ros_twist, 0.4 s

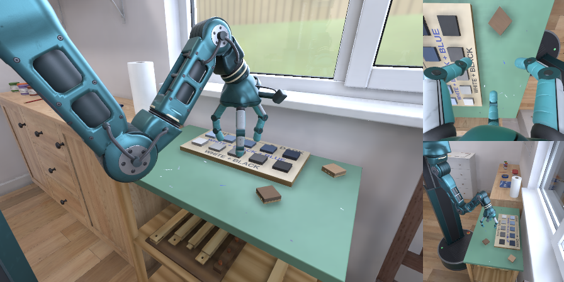R 446 157 883, 1 0 -100, -98 -22 -1, 89, tips 0 -53 153, 46 26 153, -46 26 152. Base. Camera 275 -314 1107, 19 89 -41, 98 -22 -1

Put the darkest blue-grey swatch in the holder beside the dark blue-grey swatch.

twist: {linear: {x: -0.029, y: -0.011, z: 0.006}, angular: {x: 0.00, y: 0.00, z: 0.00}}
gripper: {position: 0.090}
thumb: {thumb_x: 0.000, thumb_y: 0.000, thumb_z: 0.000}
index: {index_x: 0.000, index_y: 0.000, index_z: 0.000}
middle: {middle_x: 0.000, middle_y: 0.000, middle_z: 0.000}
cmd_vel: {linear: {x: 0.000, y: 0.000}, angular: {z: 0.000}}
